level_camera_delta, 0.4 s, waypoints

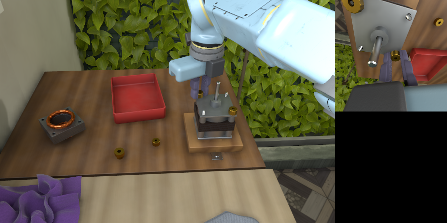R 81 358 515, 0 100 0, -88 0 -48, 16. Camera 463, 0 63 77, 100 -1 0

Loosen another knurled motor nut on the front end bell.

R495500504500402500484
